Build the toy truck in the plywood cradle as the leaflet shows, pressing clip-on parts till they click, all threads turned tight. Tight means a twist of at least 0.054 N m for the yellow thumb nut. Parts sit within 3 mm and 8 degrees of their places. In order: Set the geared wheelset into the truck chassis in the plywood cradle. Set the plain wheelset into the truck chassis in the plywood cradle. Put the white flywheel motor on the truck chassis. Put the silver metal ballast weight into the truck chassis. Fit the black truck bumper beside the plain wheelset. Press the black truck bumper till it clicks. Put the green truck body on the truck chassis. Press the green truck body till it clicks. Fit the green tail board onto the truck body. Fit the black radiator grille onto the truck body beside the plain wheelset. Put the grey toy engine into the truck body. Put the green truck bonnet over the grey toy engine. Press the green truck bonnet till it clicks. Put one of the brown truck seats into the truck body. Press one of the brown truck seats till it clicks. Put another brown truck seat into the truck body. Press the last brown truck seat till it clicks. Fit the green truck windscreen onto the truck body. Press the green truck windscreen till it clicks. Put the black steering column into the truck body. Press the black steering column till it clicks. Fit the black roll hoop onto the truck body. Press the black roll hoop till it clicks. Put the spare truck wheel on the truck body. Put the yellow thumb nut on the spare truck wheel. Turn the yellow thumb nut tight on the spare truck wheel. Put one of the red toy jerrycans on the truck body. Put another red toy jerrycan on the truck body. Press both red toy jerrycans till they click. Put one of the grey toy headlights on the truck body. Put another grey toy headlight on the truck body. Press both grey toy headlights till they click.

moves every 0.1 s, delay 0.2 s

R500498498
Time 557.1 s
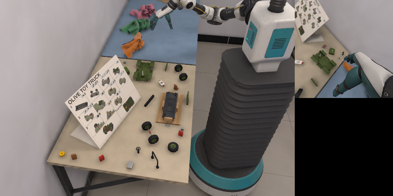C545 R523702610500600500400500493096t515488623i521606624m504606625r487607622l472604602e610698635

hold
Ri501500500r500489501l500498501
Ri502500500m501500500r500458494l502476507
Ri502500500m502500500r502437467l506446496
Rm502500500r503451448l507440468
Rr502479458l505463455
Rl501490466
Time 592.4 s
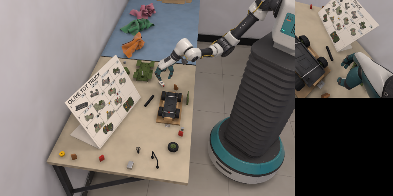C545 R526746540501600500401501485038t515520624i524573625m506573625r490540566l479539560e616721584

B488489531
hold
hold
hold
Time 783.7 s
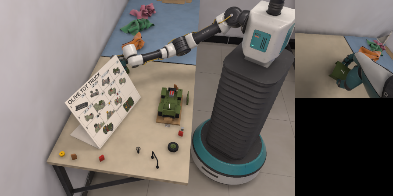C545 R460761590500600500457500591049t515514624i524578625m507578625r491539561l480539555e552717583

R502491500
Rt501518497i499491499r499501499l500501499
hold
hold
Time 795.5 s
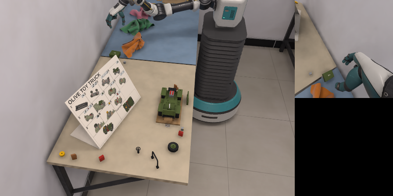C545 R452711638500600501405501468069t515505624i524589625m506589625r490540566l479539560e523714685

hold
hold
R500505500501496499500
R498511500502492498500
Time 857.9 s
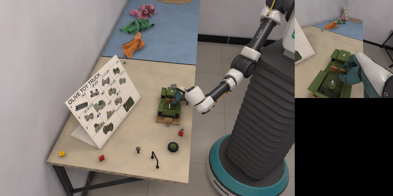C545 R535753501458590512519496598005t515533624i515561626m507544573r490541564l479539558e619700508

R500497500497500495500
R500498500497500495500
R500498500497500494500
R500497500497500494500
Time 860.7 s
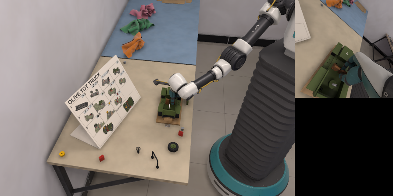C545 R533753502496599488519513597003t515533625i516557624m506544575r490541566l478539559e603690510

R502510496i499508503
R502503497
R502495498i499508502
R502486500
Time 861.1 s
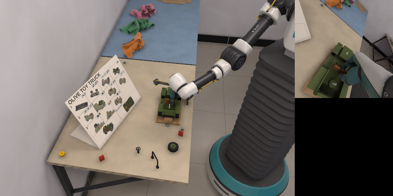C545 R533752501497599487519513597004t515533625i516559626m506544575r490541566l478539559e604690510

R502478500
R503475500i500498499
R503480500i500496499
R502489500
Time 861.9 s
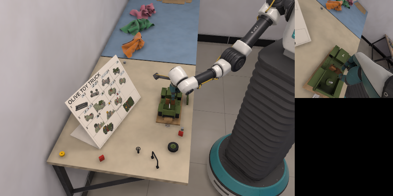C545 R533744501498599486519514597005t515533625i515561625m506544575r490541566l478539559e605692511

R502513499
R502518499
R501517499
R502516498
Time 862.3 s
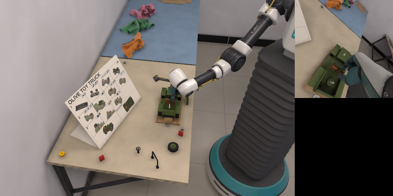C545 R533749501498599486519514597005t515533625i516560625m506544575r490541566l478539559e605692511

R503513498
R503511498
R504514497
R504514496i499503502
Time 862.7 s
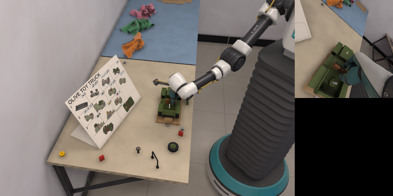C545 R533753501497599487519513597004t515533625i516559625m506544575r490541566l478539559e604691510

R504513495
R503513495i499505502
Ri499506502
Ri499507502
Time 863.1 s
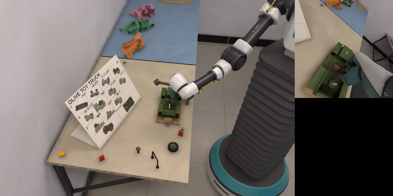C545 R533753501496599488519513597003t515533625i516557625m506544575r490541566l478539559e604690510

hold
Ri499507502
Ri499508502
hold
R502510497i499508503
R502503498i498509503
R501495499
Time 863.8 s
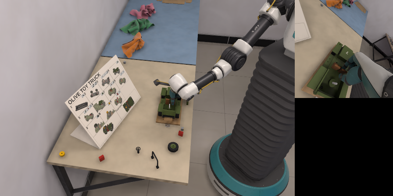C545 R533753501496599488519513597004t515533625i516559625m506544575r490541566l478539559e604690510

R502486501
R502478501
R502474501i500497499
R502480500i501495498
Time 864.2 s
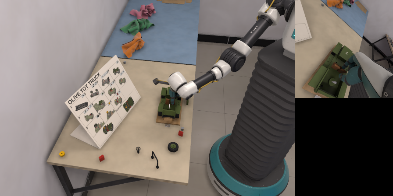C545 R533750501498599487519514597008t515533625i514566627m506544575r490541566l478539559e605691511

R502490500
Ri500498499
hold
hold
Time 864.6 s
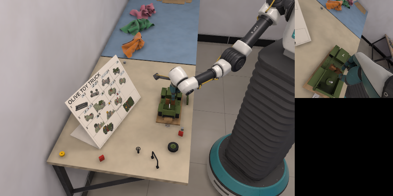C545 R533744501497599486519514597005t515533624i516561625m506544575r490541566l478539559e605692511

R502498501500496500500t500494500i499506500
R504498502500491500500t500482500i499518500
R505498503501486500500t500472500i499529500
R506498504501482500500t500476500i500525500
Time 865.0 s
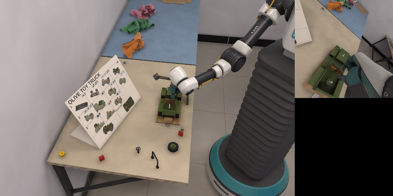C545 R533744501498599486516514598010t515529625i515564625m506544575r490541566l478539559e605692511

R506498504501481501500
R506499504501480501500
R506499504501480500500
R506499505501480500500
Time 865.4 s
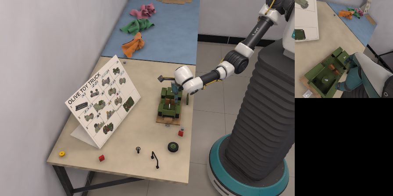C545 R536744503501599488488513598051t515502625i515592626m506544575r490541566l478539559e612699515

R506499505501480501500
R506499504501480501500
R506499504501480501500
R506499504501480500500
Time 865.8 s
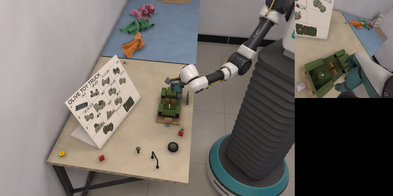C545 R537744505504599489464511593051t515502625i515592626m506544575r490541566l478539559e617703518

R506498505500480500500
R506498505500480501500
R507499505500480501500
R507499504501480501500
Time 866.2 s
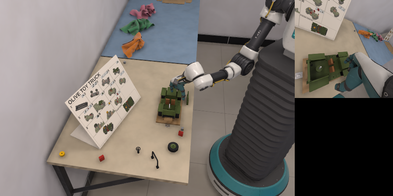C545 R540744507507599492436510576051t515502625i515592626m506544575r490541566l478539559e625709524

R506498504501480501500
R506499504501480501500
R506499504500480501500
R506499504500480501500
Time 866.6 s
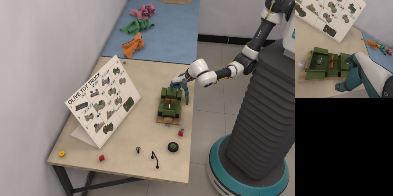C545 R542744509508600495417509556051t515502625i515592626m506544575r490541566l478539559e630712530

R506498504500480501500
R507499504500480501500
R507499504500480501500
R506498504500480501500
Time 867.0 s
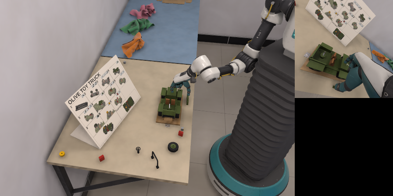C545 R544744510507600498405508530051t515502625i515592626m506544575r490541566l478539559e635714537

R506498504500480501500
R506499504500480501500
R506499504500480501500
R506499504500480501500
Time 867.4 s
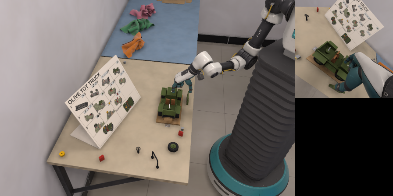C545 R546744512507600500400507506051t515502625i515592626m506544575r490541566l478539559e637715544

R506499504499480501500
R506499504499480501500
R506498504499480501500
R506498504500480501500
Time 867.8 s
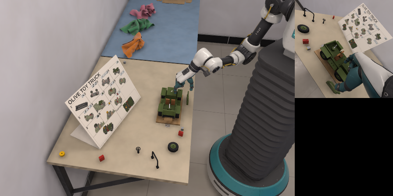C545 R548744514505600501403505478051t515502625i515592626m506544575r490541566l478539559e638714555

R506499504500480500500
R506499504499480500500
R506499505499480501500
R506499505499480501500
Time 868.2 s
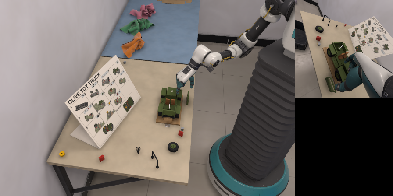C545 R550744516504600502413504452051t515502625i515592626m506544575r490541566l478539559e637712566

R506499504499481500500
R506498504499480500500
R506498503499480500500
R505499504499480501500
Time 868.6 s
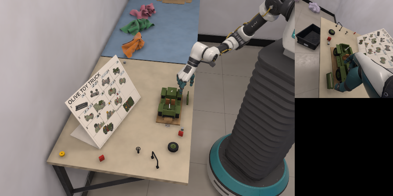C545 R553744518502600502432503427051t515502625i515592626m506544575r490541566l478539559e632704581

R505500504499480500500
R505499504499480500500
R506498504499480500500
R506499504499480500500
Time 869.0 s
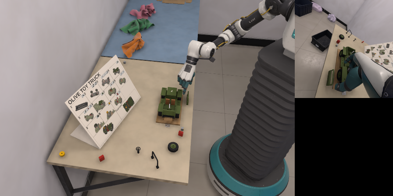C545 R555745520501600502452502412051t515502625i515592626m506544575r490541566l478539559e629699588

R506500504499480500500
R505502503499482500500
R503511502499488500500
R501519500500494500500
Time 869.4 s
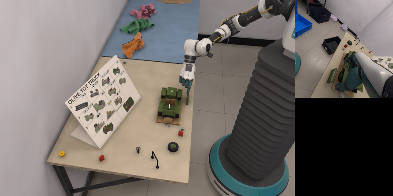C545 R557745522500600500479500402051t515502625i515592626m506544575r490541566l478539559e624693592

R501516499
hold
hold
hold
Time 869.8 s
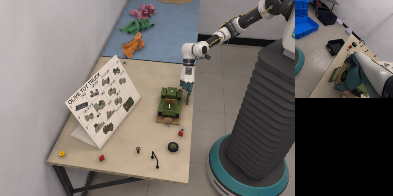C545 R557751522500600500487500401051t515502625i515592626m506544575r490541566l478539559e624695590

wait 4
R501507498
R501515497500501500500
R501519497
R500518498
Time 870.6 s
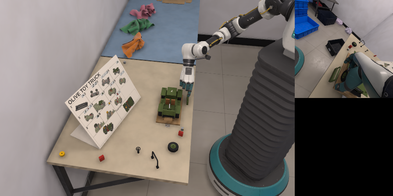C545 R557752522500600500487500401051t515502625i515592626m506544575r490541566l478539559e625696589

R500517499
R501514499
R501508499
hold
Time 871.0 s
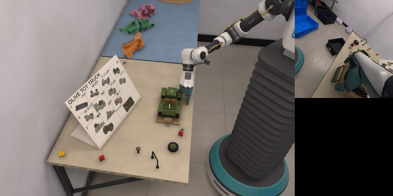C545 R557760521500600500486500401051t515502625i515592626m506544575r490541566l478539559e627701584

hold
Rt500503500i500496500
hold
Rt500503500i500496500
Rt500503500i500496500
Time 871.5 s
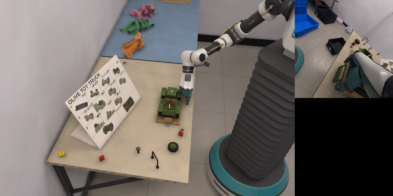C545 R558762521500600500486500401049t515503625i515590626m506544575r490541566l478539559e628702582

Rt500503500i500496500
Rt500503500i500496500
Rt500503500i500495500
Rt500503500i500495500
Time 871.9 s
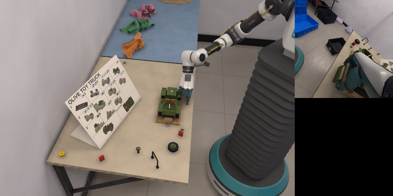C545 R558762521500600500486500401043t515507625i515585626m506544575r490541566l478539559e628702582

Rt500503500i500495500
Rt500501500i500498500
Rt501505500i501494500m501499498r500500499l501500499
Rt501510499i501490499m501500497r500500497l501500497
R500497499t501511500i501490499m500500497
R501488499t500513499i500488498m500500497r500500497l501500497
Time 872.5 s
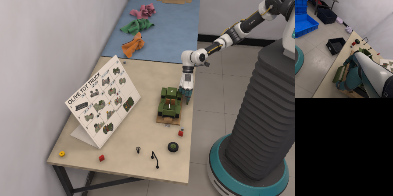C545 R558762521500600500486500401039t515508625i515580626m506544573r490541565l479539559e628702582

R501477499m500500497r500500497
R501472500i501488499m500500497l500500498
R500473500m500500497r500500497l500500498
R500483499
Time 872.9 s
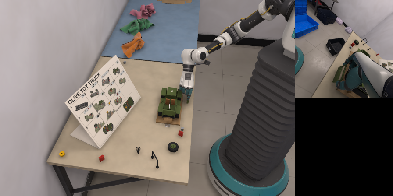C545 R558756521500600500486500401038t515509624i514580625m506544569r490541561l479540555e626698586

R500492499m500500497r500501497l500501498
R501498499
Rm500500497l500501498
Rm500501498r500501498
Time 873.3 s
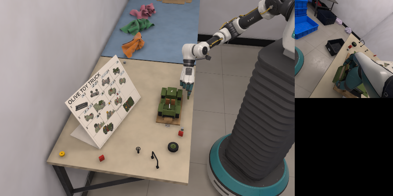C545 R558751521500600500486500401037t515510624i515580625m506544566r490541559l479540553e625696589

R500493499
R500482499
R500468499
R500455499499501500500
